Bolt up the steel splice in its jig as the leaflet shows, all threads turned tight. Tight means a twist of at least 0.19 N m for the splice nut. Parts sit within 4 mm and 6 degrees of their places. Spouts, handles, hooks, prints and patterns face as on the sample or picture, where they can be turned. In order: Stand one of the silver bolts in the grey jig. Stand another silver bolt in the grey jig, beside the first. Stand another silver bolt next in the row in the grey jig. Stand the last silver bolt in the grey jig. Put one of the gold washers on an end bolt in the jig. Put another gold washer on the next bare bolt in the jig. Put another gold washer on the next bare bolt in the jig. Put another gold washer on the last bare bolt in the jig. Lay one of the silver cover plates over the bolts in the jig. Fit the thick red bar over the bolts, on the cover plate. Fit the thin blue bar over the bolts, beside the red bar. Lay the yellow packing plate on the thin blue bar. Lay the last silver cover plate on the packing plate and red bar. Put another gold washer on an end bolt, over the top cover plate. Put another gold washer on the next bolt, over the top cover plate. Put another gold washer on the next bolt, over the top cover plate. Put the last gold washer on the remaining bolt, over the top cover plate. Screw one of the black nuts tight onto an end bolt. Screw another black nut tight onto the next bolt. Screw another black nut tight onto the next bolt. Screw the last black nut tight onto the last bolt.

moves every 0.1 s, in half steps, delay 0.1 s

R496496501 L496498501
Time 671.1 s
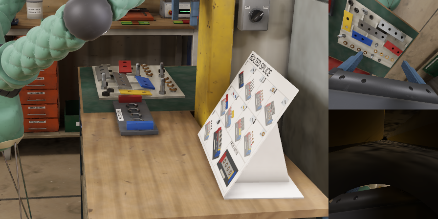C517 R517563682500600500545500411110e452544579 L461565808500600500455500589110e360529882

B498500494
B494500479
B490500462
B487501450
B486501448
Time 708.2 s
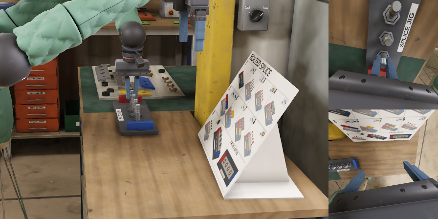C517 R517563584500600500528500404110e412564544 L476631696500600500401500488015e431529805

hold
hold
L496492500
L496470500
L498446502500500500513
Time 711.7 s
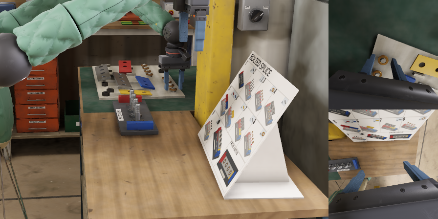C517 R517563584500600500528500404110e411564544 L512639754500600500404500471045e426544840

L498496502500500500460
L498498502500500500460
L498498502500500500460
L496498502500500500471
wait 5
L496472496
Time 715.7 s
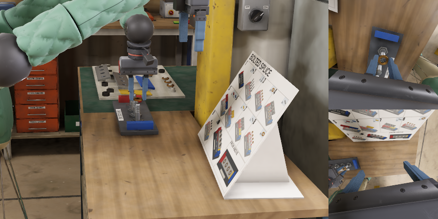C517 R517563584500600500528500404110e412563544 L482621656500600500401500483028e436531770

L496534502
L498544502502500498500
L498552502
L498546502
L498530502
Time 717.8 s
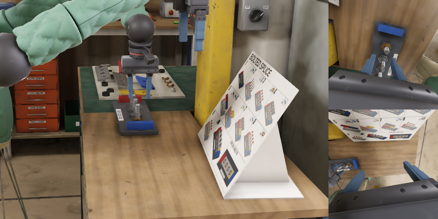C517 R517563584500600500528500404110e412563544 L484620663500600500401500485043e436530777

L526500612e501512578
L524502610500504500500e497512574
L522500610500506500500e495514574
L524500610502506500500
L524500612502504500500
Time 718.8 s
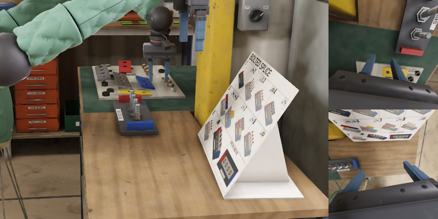C517 R517563585500600500528500404110e411564544 L498621722500600500400500494043e428534824

L524500610500506500500
L524500610500506500500e485526556
L526502614500504500500e483524554
L524502612502504500500e483526550
L522504602502504500500e487528544
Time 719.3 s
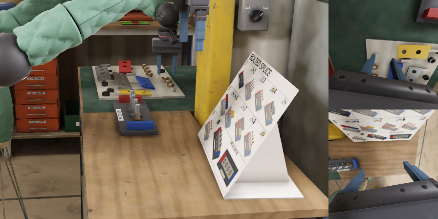C517 R517563585500600500528500404110e411564544 L506622751500600500400500498043e421539843

L517510576500504500500e497528530
L509516544
L502514520
hold
hold
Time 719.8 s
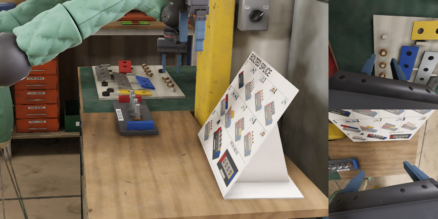C517 R517563584500600500528500404110e411564544 L510626768500600500400500501043e417544852

hold
hold
hold
L496516500
L496536500
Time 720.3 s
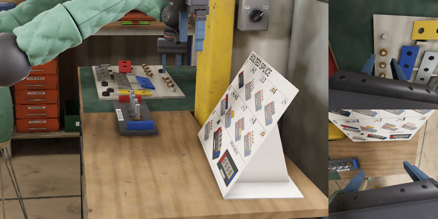C517 R517563585500600500528500404110e411564544 L510626768500600500400500501043e417544852

L496550500
L498546502
L498536502
L498522502e516514490
L498508500
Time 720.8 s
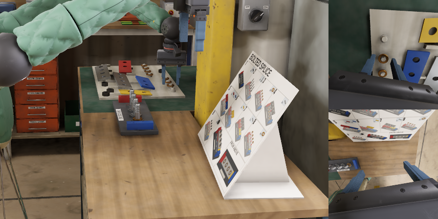C517 R517563585500600500528500404110e411564544 L510638768500600500400500501043e420549853

hold
hold
L498496504500500498460
L498498504500500498460
L496498502500500500460
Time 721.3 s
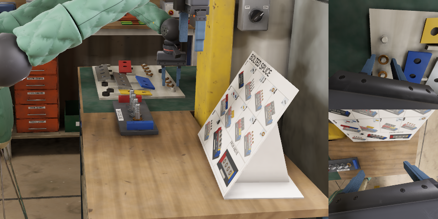C517 R517563584500600500528500404110e411564544 L510638768501600500400501501043e420549852

L496498500500500500465
hold
hold
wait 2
L496472498
L494448488
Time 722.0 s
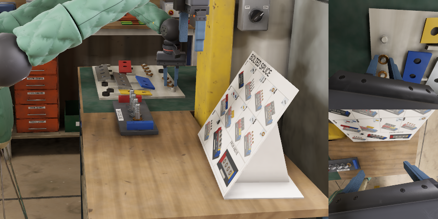C517 R517563584500600500528500404110e411564544 L509638768500600500400500501028e420549852

L485440458500498500500
L475454428500496500500e521476450
L470468409500496500500e529476437
L468480401500496500500e533482435
L466486399500494500500e535486431
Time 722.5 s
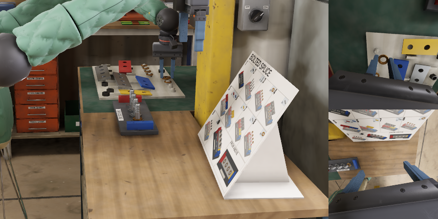C517 R517563584500600500528500404110e411564544 L505627752500600500400500498028e421541845

L466484401500494500500e533486429
L466484401498496500500e533488427
L466484401498496500500
L466484399500494500500
L468484401500494500500
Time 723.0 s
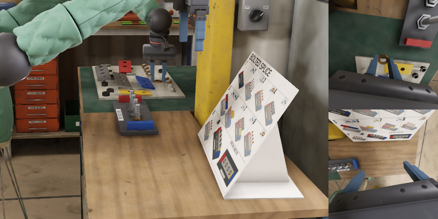C517 R517563585500600500528500404110e411564544 L497624725500600501400500494028e427535828

L466486399498496500500e527490418
L466484401498496500500
L468484403500494500500
L466484401500494500500
L466484399500496500500
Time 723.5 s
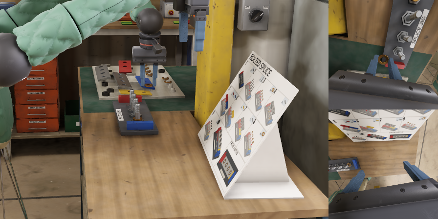C517 R517563584500600500528500404110e411564544 L489620698500600501401500489028e431531809

L468484403498496498500e514498410
L468486405498494498500e512498408
L468490413e513504414
L477502436500496500500e515512432
L485512462
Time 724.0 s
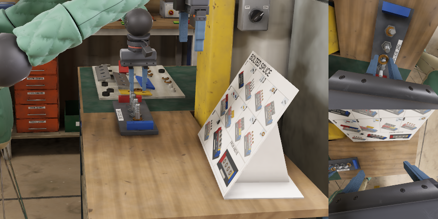C517 R517563584500600500528500404110e411564544 L481618673501600501401501485028e433527787

L494508486
hold
hold
hold
hold
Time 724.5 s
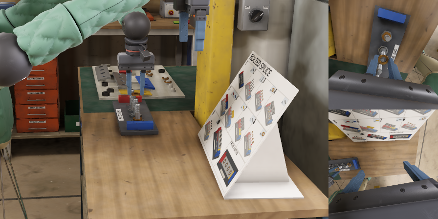C517 R517563585500600500528500404110e412563544 L480620670500600500401500484028e434528783

hold
L498508502
L500522502
L498530502
L498536502
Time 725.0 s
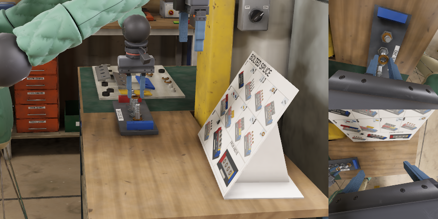C517 R517563584500600500528500404110e411563544 L480623669500600500401500484028e435529782

L498544502
L498554502
L496544502e518528482
L496530502e514522484
Le512516488
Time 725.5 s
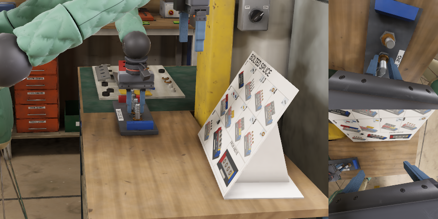C517 R517563584500600500528500404110e412564544 L480635670500600501401500484028e438534781

L498500502
hold
hold
L498500502500500500515
hold
hold
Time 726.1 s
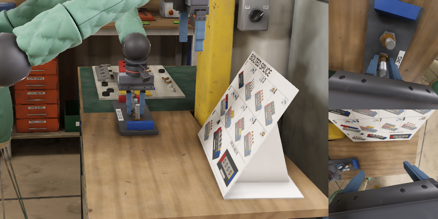C517 R517563584500600500528500404110e412563544 L480636669500600500401500484028e438535781

L498496500
L498490500
L498466502
L498440504
L500420516500500500503e486480510
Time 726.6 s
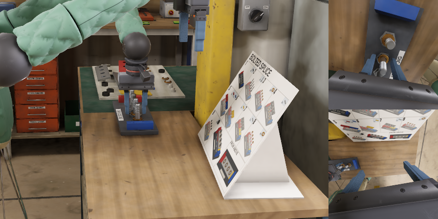C517 R517563584500600500528500404110e411563544 L480634669500600500401500484043e438534781

L505418536e484480524
L513442568e487490550
L520478598e495504570
L526498612e497514580
L526500612e495516578
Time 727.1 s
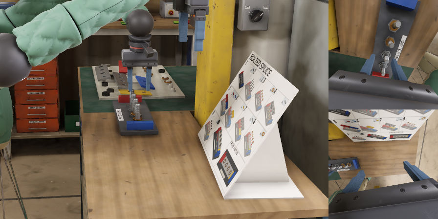C517 R517563584500600500528500404110e412563544 L483619683500600500401500484046e432528794

L524502610e493518576
L522500608e491518574
L524500612e489520576
L524502612e487520572
L526502616e485522572
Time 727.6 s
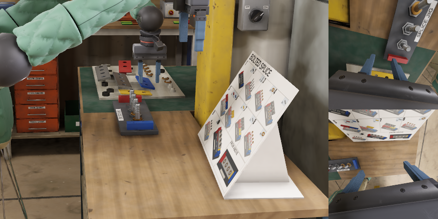C517 R517563584500600500528500404110e411564544 L490620711500600500401500484046e428530817

L526500614500500500500e483524568
L524502610e483526564
L524502612e483526564
L524500614e481526560
L524500614e481526556
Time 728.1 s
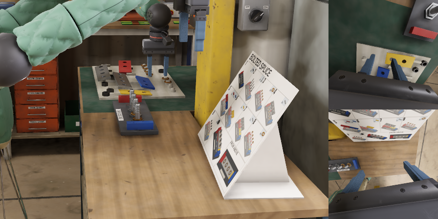C517 R517563585500600500528500404110e411564544 L497621741500600500401500484046e421534838

L524502610e483528552
L526502612e483528550
L526502612e483530548
L522504604e485528540
L515512578
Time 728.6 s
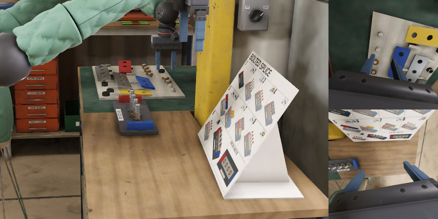C517 R517563585500600500528500404110e411564544 L505623770500600500401500484046e413540854

L509518544
L502512518
hold
hold
hold
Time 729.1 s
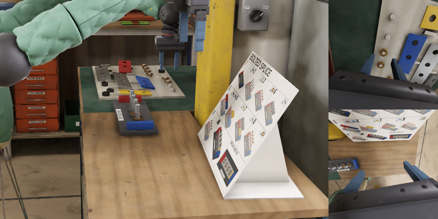C517 R517563584500600500528500404110e411564544 L507626782500600500401500484046e410543860

hold
L498498502
L498508502
L498526502
L498542502
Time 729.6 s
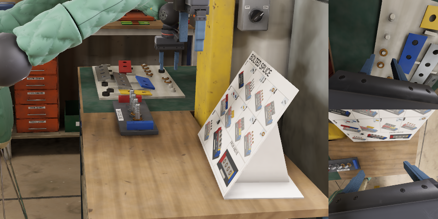C517 R517563585500600500528500404110e411564544 L507626782500600500401500484046e410543860

L498550502
L496544502e522522494
L496530502e518516492
L498512502e514512492
L498504500e514512492
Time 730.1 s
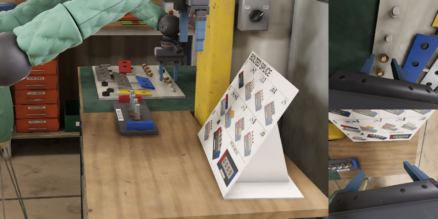C517 R517563585500600500528500404110e411564544 L507638782500600500401500484046e413548860

hold
L498496500500500500460
L498496502500500500460
L498496502500500500460
L498498502500500498460
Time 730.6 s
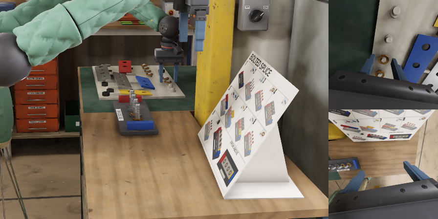C517 R517563584500600500528500404110e411564544 L507638782500600500401500484040e413548860

hold
hold
hold
hold
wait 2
L496472498
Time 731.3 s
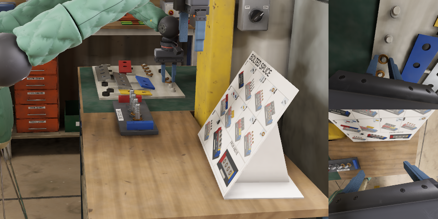C517 R517563584500600500528500404110e411564544 L507638782500600500401501484028e413548860

L494448488
L485440458
L475454428e521474456
L468468407e531474443
L468478401e535480441
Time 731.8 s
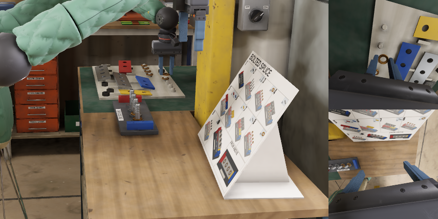C517 R517563584500600500528500404110e411564544 L504628771501600501401501484028e413543856

L468486401498500502500e537486441
L466486401
L466484401
L466484399
L468484401e533484427
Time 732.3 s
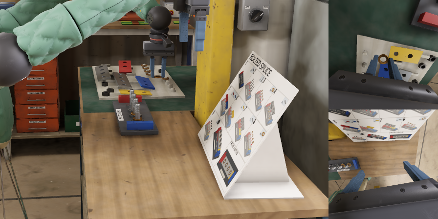C517 R517563585500600500528500404110e411564544 L496624744500600500401500484028e419536842

L466484399
L466484399
L468484403
L468484401e531490417
L466484401
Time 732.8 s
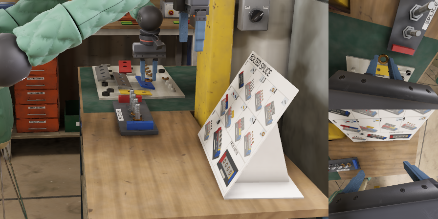C517 R517563584500600500528500404110e411564544 L488621717500600500401500484028e425531824

L466484399
L468486401
L468486405500500500500e520498412
L470490413e518498414
L477500436
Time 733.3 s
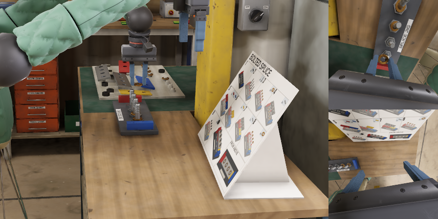C517 R517563584500600500528500404110e411564544 L480618690500600501401500484028e430527804

L485510464
L494508486
hold
hold
L496498502
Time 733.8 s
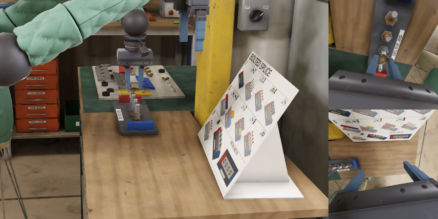C517 R517563585500600500528500404110e412563544 L478620683500600500401500484028e431526795

hold
hold
L498510502
L498522502
L496530502
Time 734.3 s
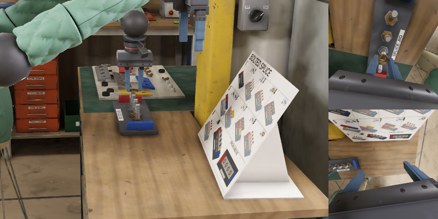C517 R517563584500600500528500404110e411564544 L478621683500600500401500484028e432527795

L496534502
L496546500
L498552500
L498544502e518524482
L498530502e514518484
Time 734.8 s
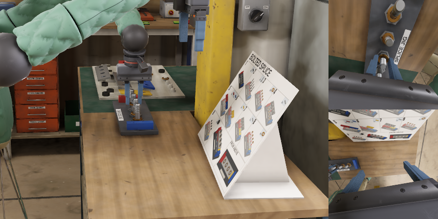C517 R517563584500600500528500404110e412564544 L478633683500600500401500484028e435532794

L498512502500500498500e512514488
hold
hold
hold
L498500502500500500514
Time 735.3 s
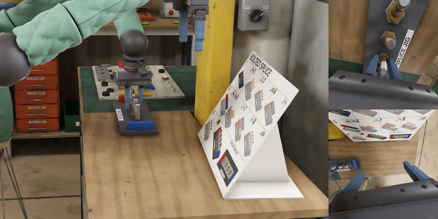C517 R517563584500600500528500404110e411563544 L478636683500600500401500484028e436532793

hold
hold
hold
L498492502
L496466502
L496440504
